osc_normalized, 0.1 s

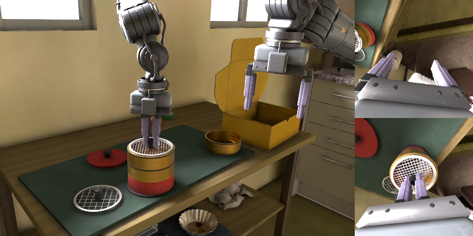R 413 -311 135, 7 3 -100, -36 93 0, 14. L 391 -29 265, 0 0 -100, 0 100 0, 94. Camera 1025 59 444, -85 -41 -33, -45 89 3

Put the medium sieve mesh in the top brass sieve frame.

[0.000, 0.000, -0.034, 0.000, 0.000, 0.000, 0.99, 0.000, 0.000, 0.000, 0.000, 0.000, 0.000, -1.00]
